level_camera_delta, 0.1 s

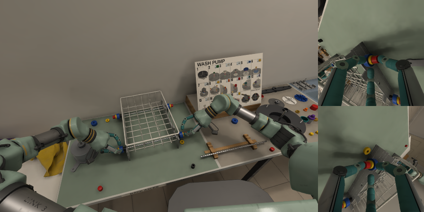R 129 645 480, -70 69 -18, -67 -73 -18, 30, tips 0 -25 148, 19 11 146, -19 11 146. L -218 649 386, 50 85 15, -82 52 -23, 31, tips 0 27 148, 19 -12 146, -19 -11 146. Base. Camera 1571, -1 69 72, 100 2 0

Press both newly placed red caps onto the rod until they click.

R488501495499499502485t500511497i500500500m500500500 L511502501500500498484t500481494i500500500m500500500 B500500500
